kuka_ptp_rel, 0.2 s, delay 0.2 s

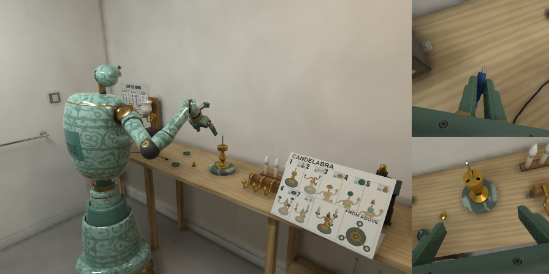R joints -41 58 83 120 119 -103 31, 336 -555 306, 64 1 -77, 1 -100 -1, 110. L joints 58 54 -67 117 72 -66 38, 501 170 99, 44 -39 -81, -66 -76 1, 12. Torso joints 319. Base. Camera -751 -1437 726, 74 60 -31, 63 -78 -1

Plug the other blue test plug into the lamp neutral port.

R: PTP_REL {A1 0.02, A2 0.04, A3 -0.09, A4 -0.09, A5 -0.05, A6 0.06, A7 -0.06}
L: PTP_REL {A1 -1.78, A2 3.52, A3 1.10, A4 2.75, A5 -3.36, A6 -1.90, A7 9.16}
L: GRIP(0.5)
